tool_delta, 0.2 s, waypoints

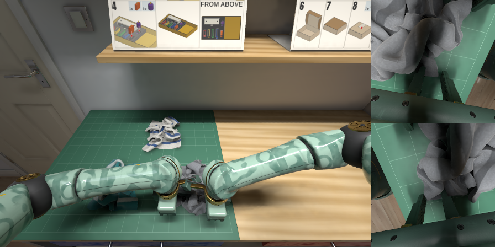R 80 570 188, -4 100 -1, 1 1 100, 32. L -47 571 203, 3 100 -1, -1 -1 -100, 32. Base. Head 0 43. Camera 1367, 0 68 73, 100 0 0

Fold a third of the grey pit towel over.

R500500502 L500500502 B500500500 E500500
